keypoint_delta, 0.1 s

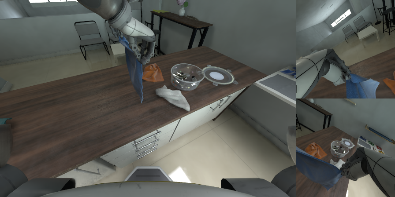R -29 191 377, -7 99 13, 90 0 44, 0, tips 18 48 134, 27 55 136, 5 50 135, -11 51 131. L -158 184 641, -6 100 7, 65 10 -76, 0, tips 17 -40 134, 25 -51 135, 6 -52 136, -11 -51 132. Base. Head 0 49. Camera 1378, 0 75 66, 100 0 0

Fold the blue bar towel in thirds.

R500500500t505538478i491474486m500489493r500501500 L500500500500500500500500500t505461479i493522488m499514492r500499500 B500500500 E500500
